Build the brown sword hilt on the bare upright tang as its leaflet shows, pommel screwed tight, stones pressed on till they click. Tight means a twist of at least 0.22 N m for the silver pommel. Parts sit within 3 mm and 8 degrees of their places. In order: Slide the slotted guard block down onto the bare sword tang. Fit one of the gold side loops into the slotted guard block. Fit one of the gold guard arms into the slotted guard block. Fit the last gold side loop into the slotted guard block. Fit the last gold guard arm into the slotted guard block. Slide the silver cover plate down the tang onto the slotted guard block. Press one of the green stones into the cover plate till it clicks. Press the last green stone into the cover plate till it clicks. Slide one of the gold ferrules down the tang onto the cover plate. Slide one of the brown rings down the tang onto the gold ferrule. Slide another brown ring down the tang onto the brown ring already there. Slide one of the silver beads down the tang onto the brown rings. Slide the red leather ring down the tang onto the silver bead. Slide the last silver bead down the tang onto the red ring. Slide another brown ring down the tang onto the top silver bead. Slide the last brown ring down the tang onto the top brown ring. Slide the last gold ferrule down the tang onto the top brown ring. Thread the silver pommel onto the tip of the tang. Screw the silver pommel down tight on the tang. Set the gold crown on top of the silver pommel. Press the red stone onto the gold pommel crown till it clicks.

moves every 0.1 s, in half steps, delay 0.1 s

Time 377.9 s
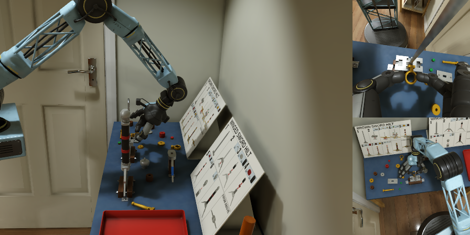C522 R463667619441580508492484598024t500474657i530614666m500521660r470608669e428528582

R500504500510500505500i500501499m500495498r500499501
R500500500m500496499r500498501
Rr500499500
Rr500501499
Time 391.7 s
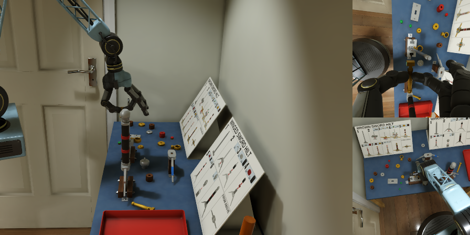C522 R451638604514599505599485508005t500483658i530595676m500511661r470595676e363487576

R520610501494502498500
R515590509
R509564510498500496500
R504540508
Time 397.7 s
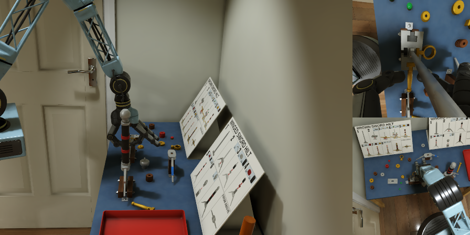C522 R456673604511599501599488507026t500474658i530619662m500523660r470622659e392503594

R500494500t500497500i500503497m500504500
R500482500t500493500i500506494m500507500
R500462500t500491500m500509500e466484500
R500444500e451474493
R498430500
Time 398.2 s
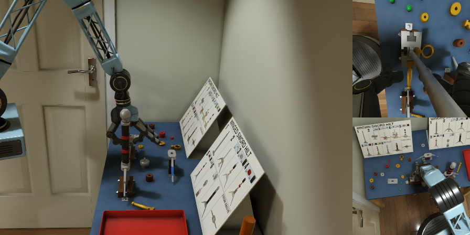C522 R456670604512599501599488507033t500471658i530618663m500527660r470622659e388501593

R500424498
R500434500498498500500
R502454500498494500500
R504472502500482502500
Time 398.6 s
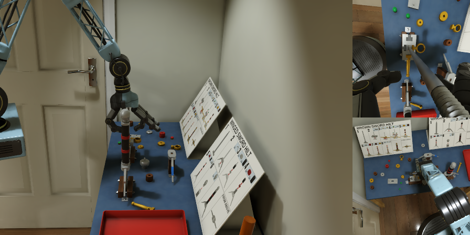C522 R456654604512599501599488507044t500465658i530619662m500533660r470622659e377495588

R512480503502468502500
R525486513504454502500
R541492522506442502500
R556502529506436504500
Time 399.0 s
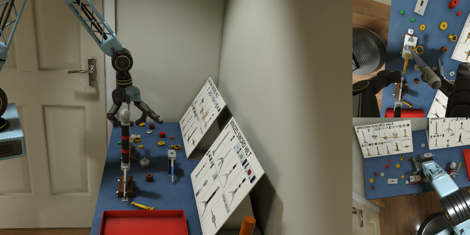C522 R459649605511599504595489528044t500465658i530619662m500533660r470622659e377493583

R568512540506434506500
R575524550506436506500
R577536556506438506500
R574546558506440506500
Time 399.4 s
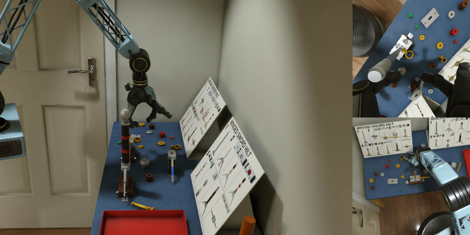C522 R472651613503599511573490568044t500465658i530619662m500533660r470622659e392499582

R574554562506442506500
R572560564504446506500
R572564564504448504500
R570566564504448504500e586594533
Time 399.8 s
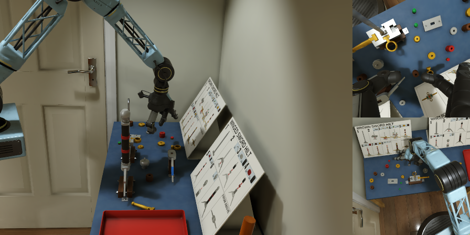C522 R487662625492599513538491592044t500465658i530619662m500533660r470622659e413514585

R568568560502450504500e580600535
R563566556502454504500e572600532
R555560547502462502500e560592525
R544546535500470500500
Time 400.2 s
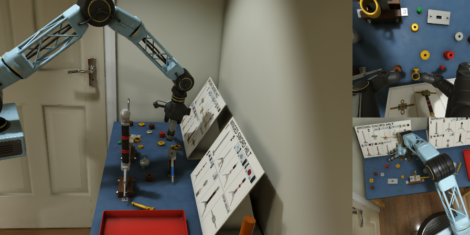C522 R501676638484598510503491600044t500465658i530619662m500533660r470622659e430535592

R529532522500480500500
R519518513502490500500
R508508504
hold
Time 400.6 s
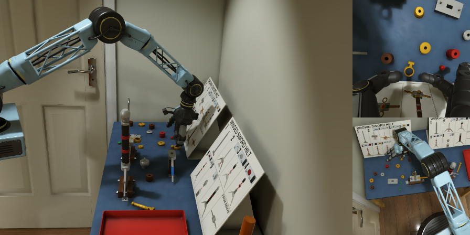C522 R508683643481598507487490599044t500465658i530619662m500533660r470622659e437548595

R498500500500500498500
hold
R500504500
R500516500
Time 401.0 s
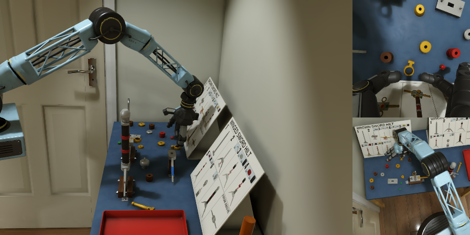C522 R508684643482598507486490599044t500465658i530619662m500533660r470622659e437547595

R500528500
R500534498500498500500
R498530500
R498524500
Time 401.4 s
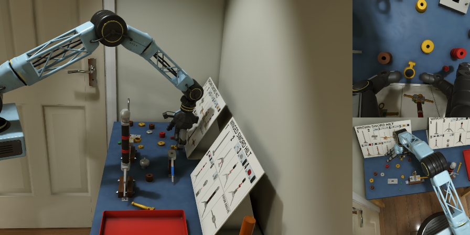C522 R508689643482598507486490599044t500465658i530619662m500533660r470622659e439550596

R500520500
R500514498
R500508498
R500504500
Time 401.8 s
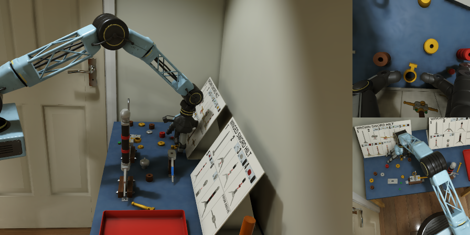C522 R508693643482598507485490598044t500466657i530619662m500533660r470622659e440553596

hold
hold
R500502500500500500500t500505501m500497500r500503498
Rt500507501m500495500
hold
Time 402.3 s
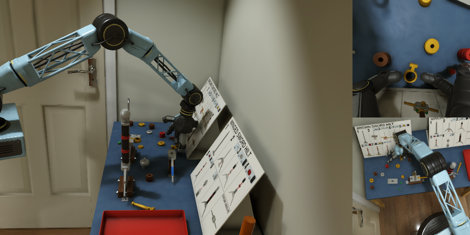C522 R508693643482598506486491599043t500466657i530619662m500532660r470623659e440553596

Rm500495500
Rt500503500m500495500
R498502502m500495500
Rm500495500
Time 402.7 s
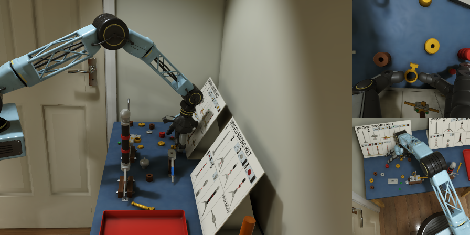C522 R508693643482598506486491599031t500472658i530619662m500526660r470624657e440553596

Rt500499500m500499500
Rt500499500i500505496m500498499r500498502
R500502500t500500499i500501499m500497498r500493506
Rt500502500i500498501m500496499
Ri500496503r500492506
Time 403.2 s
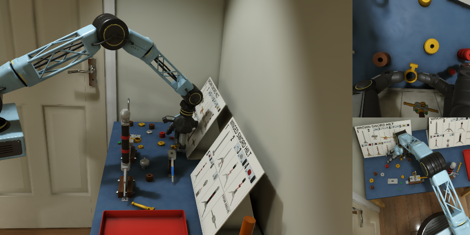C522 R508693643482598506485491599028t500473657i530620661m500523660r470623658e440553596

R500498500i500497502r500492506
R500494500m500496499r500492506
R500486500t500502500i500502499r500492505
R500478500500498500500t500503499r500493504
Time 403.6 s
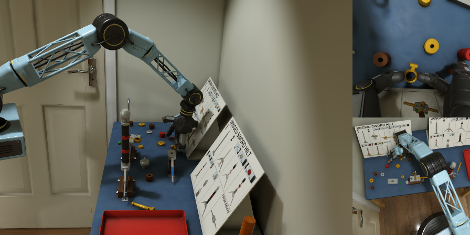C522 R508693643482598507485491599026t500473658i530611668m500523660r470613666e440553596

R496470502500492500500
R490466505500480500500
R479460509500466500500r500499501
R463454516500450500500i500499500r500499501
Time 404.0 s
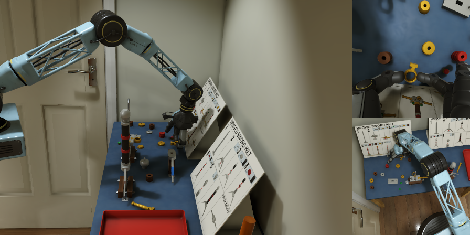C522 R508688643482598506481491598026t500473658i530614666m500523660r470607670e438549596

R447454525500440500500
R434464528498436500500i500498501
R428474530498434500500i500495503
R422482531498432502500i500493504
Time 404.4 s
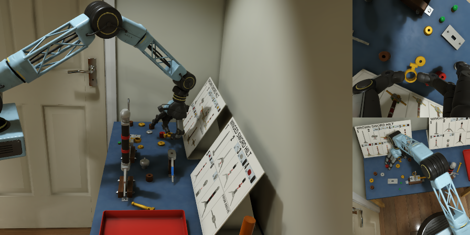C522 R497679648481598498442491581026t500473658i530612667m500523660r470606671e433542597

R418490531498432502500e465470524
R418498529498434502500
R416504529500436502500
R415508525500436500500
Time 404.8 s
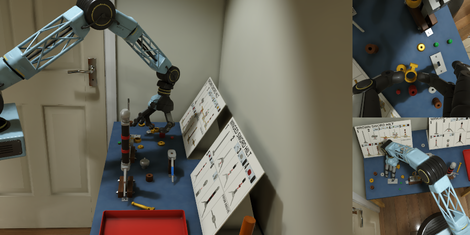C522 R481676654484598488411491544026t500473658i530606670m500523660r470606671e426535601

R413512525500434500500
R413514525498434500500
R417518523498436502500
R419520523498434502500
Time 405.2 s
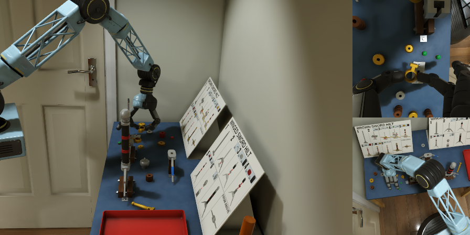C522 R463679660491598482400491497026t500473658i530606670m500523660r470606671e420530605

R421522521500432500500
R423524519500432500500
R431524514500434500500
R445526513500436500500e479496523
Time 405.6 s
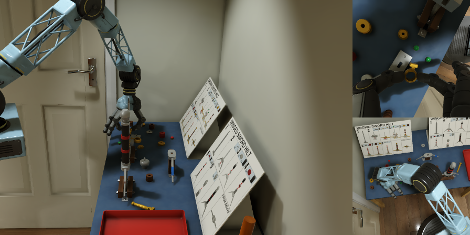C522 R449683664500598479411490456026t500473658i530606670m500523660r470606671e415528609

R460524508500444500500e485500519
R474520506500456502500e493502512
R488516501500470502500e498506506
R496518500500484500500e502510508
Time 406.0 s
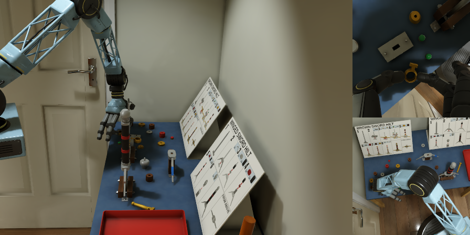C522 R438688667509598481441490420026t500473658i530606670m500523660r470606671e411528613

R498522500500494500500
R500518500500498500500
R500512500
hold
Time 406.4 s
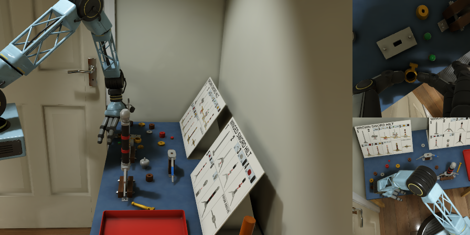C522 R437692667510598481448489416026t500473658i530606670m500523660r470606671e412530615

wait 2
Rt500501500m500497499
Rt500501500m500499500
Rt500499500m500501500
hold
Rt500498500m500501500
Rt500498500m500501500
Rt500495501m500505500
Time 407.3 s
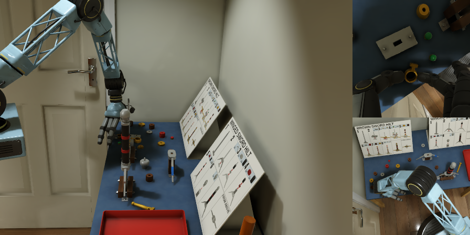C522 R437693667510598481448489416029t500472657i530606670m500524660r470606671e412530615

Rt500490501i500508495m500510500r500509495
Rt500489501i500512492m500508500r500513491
Rt500490501i500515490r500514490
Rt500492501i500511492m500501500r500506495
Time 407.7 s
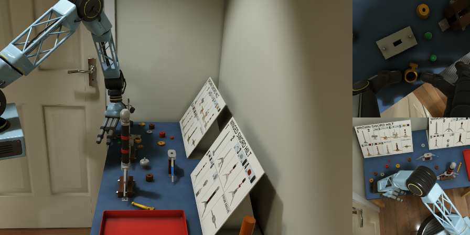C522 R437693667510598482448489416044t500465657i530614665m500532660r470615665e412530615

Rt500494502i500507494
Ri500503497r500505496
Rt500497502i500504496
Rt500498502i500505496
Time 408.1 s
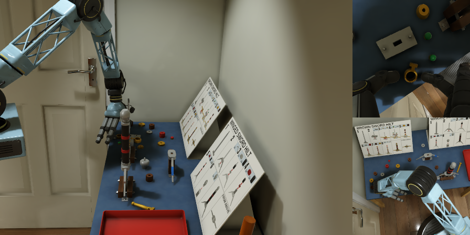C522 R437693667510598482448490416048t500461657i530620661m500533661r470618663e412530615

Rt500499502r500505496
Rt500500502i500505496r500504496
Ri500502498e508506498
Rt500500501r500503497e521510487
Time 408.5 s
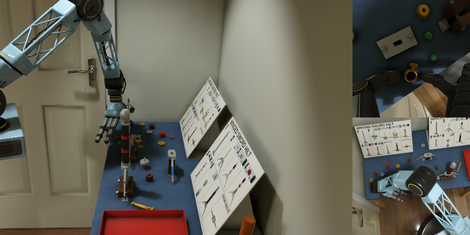C522 R437693667510598482448490415048t500462658i530624658m500533661r470622660e412530615

Rt500500501r500505496e533516478
Rt500501501i500502498r500503497e539520474
Rr500504497e539522474
Ri500503497r500501499e540524472
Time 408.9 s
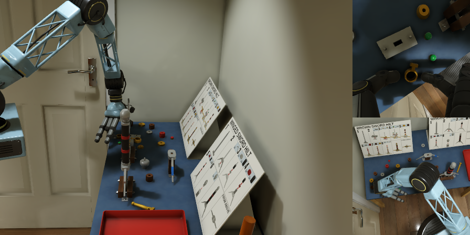C522 R437693667510598482447490416047t500463658i530622659m500533661r470624658e418532611

R500504498t500501501e540526472
Rt500501501e542528469
Rr500501499e540530472
Rt500501501e540532470
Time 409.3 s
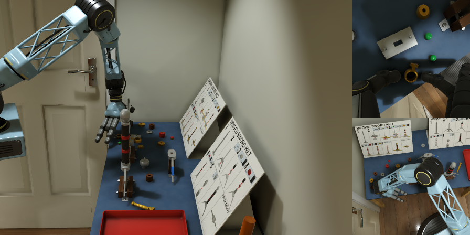C522 R437693667510598482447490416046t500464658i530622659m500533661r470623659e425537604

Rr500503497e540534470
R500502498e538534470
R500494498
R500484500t500500501
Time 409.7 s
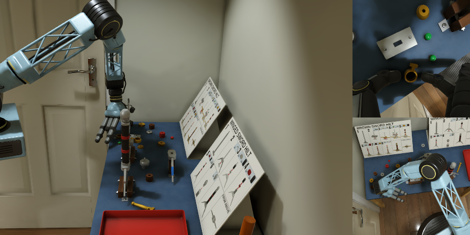C522 R437693667510598482447490416045t500464659i530622659m500533661r470623659e433542598

R500478502500506500500e490482499
R500482500500516502500t500501499
R498486502504532504500
R498486502506548506500
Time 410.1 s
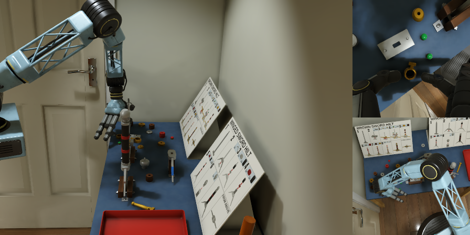C522 R437689667508598481441489420045t500465659i530622659m500533661r470623659e432540597

R496486504508564506500
R494488504510578505500
R494488506512584505500
R494488504514586503500
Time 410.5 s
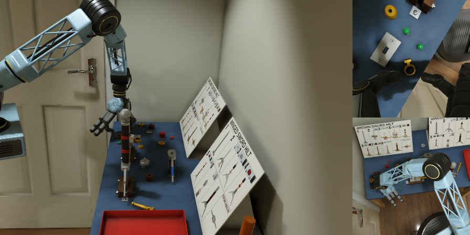C522 R436686668497599487410492457044t500465658i530622659m500533661r470623659e432538594

R496490502514586501500
R496492502514586499500
R498492502514588497500
R498494502514588495500
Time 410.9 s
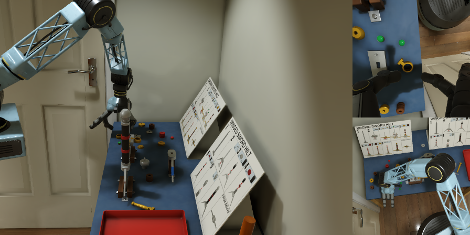C522 R435684669493600501402493518044t500465658i530622659m500533661r470623659e428531591

R498494500512586493500
R500496500510584491500
R502496500507576490500
R502496498505566490500
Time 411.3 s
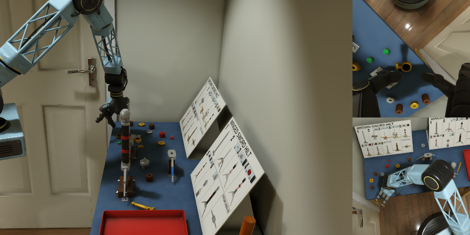C522 R435683670502599511431494572044t500465658i530622659m500533661r470623659e416521596

R502496498505560490500
R504498498503556490500
R502498498502554492500
R502500498500554492500
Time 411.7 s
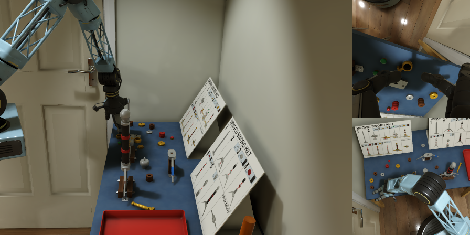C522 R436683669514598511468494595044t500465658i530622659m500533661r470623659e400515608

R502500498499554490500
R502500498499554490500
R502500496497554490500
R504500496495558490500
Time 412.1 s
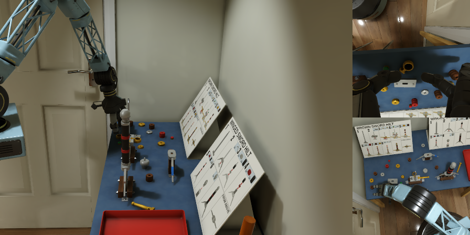C522 R437683669522597504507494600044t500465658i530622659m500533661r470623659e386514619

R502502498495564490500
R502502496495566490500e449522553
R502502496493562490500e470524540
R502502496494552492500
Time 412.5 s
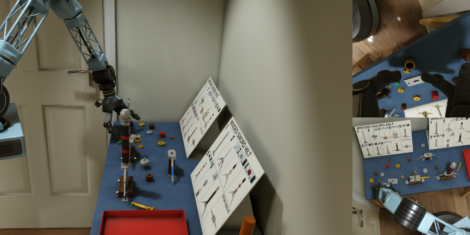C522 R438683668527596491551494586044t500465658i530622659m500533661r470622659e375518631

R502502498496536496500e495516518
R498502498496520498500
R500500500498508498500
hold
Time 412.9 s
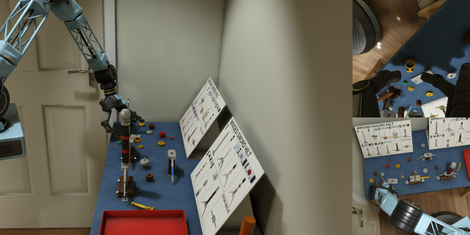C522 R438683667526595481569495572044t500465658i530622659m500533661r470622659e373521635

hold
hold
hold
R500514500
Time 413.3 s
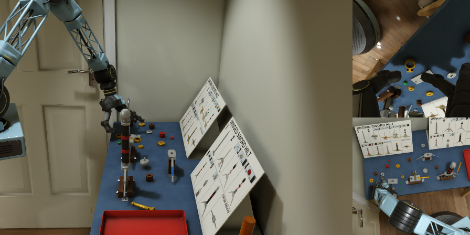C522 R438683667527595481569495572044t500465658i530622659m500533661r470622659e372521635

R500528500500502502500
R500536500
R500532500
R500526500
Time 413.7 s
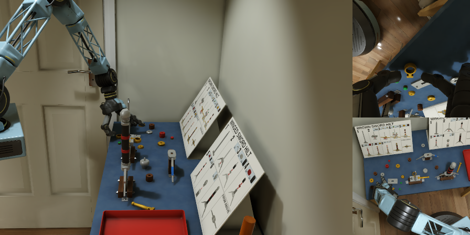C522 R438689667526595481570495571044t500465658i530622659m500533661r470622659e374524638

R500520500
R500514500
R500510500
R500506500
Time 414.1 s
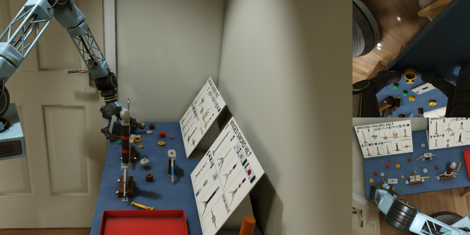C522 R438693667526595481570495571044t500465658i530622659m500533661r470622659e375527640

Ri500503498
Ri500503497
hold
Rt500503501m500498500r500502498
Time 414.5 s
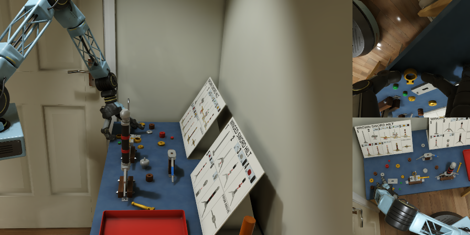C522 R438693667526595481570495571044t500466657i530624658m500533661r470622659e375528641

Rt500506501m500494500
Rt500506500
Rm500495499
Rt500503500m500494499
Rm500495500
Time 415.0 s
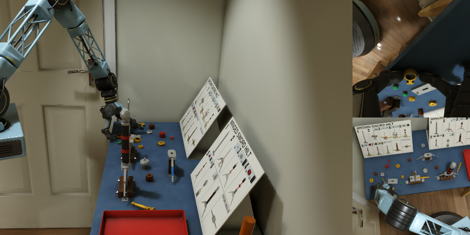C522 R438693667525595481570495571034t500470657i530625656m500528660r470621660e375528641

Rt500502500m500495500
Rt500499500i500499501m500499500
Rt500500499i500497503m500497498r500502498
Rt500502499i500493506m500495497r500497502
Ri500493506r500493506
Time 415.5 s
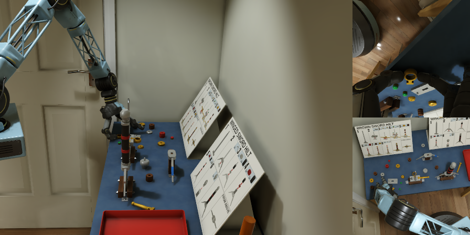C522 R438693667526595481570495571029t500471657i530624657m500524660r470621660e375528641

Rt500504499i500492506m500495498r500492506
Ri500492506m500495499r500494504
R500496498r500495503
R500488498i500492506r500494504
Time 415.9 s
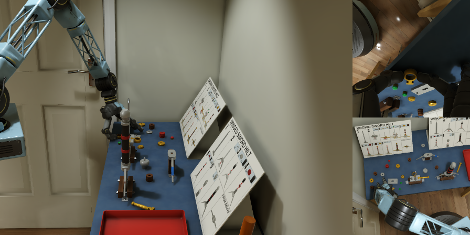C522 R438693668526595482570494571028t500472657i530620661m500523659r470612668e375528641

R500480498t500504499i500492506m500494498r500492505
R500472498498498502500i500492505m500495498
R500464498500490500500t500502500i500492505m500497499r500498501
R502456494500478500500i500493505r500502498
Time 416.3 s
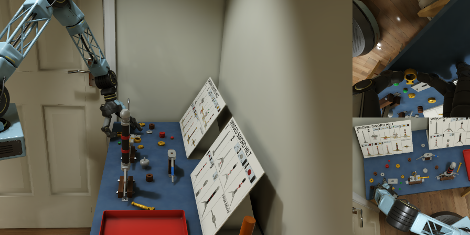C522 R438689667526595482570495572027t500472657i530612667m500523660r470604672e374525638

R503444480500466500500i500498502r500504497
R508432461500456502500i500501500r500504497
R510428435500452502500t500503499i500501499m500496499
R513432417500450500500r500499500
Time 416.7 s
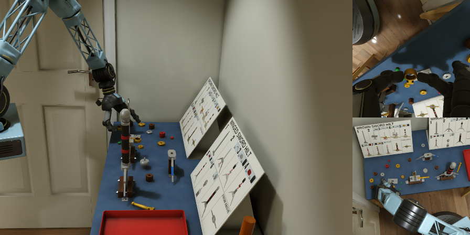C522 R439678663529595488551495586028t500472658i530607670m500523660r470606670e373515628

R514446403500452500500t500504499i500498501m500495498r500496502
R514458391498456500500i500495503m500494497r500494504
R517474383498460500500i500493504r500494504
R517488385500464500500i500493504r500493504
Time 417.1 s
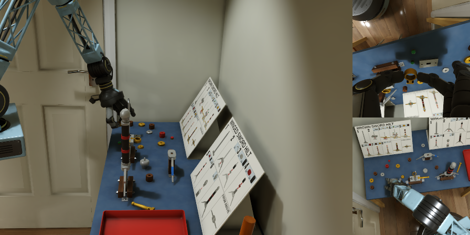C522 R441667647531595498522495597027t500472658i530607670m500523660r470605671e373501607

R518502399500472500500t500504498m500494498
R515508419498480500500i500496502r500496502
R513510443498488500500i500497501r500496501
R508508463500494500500
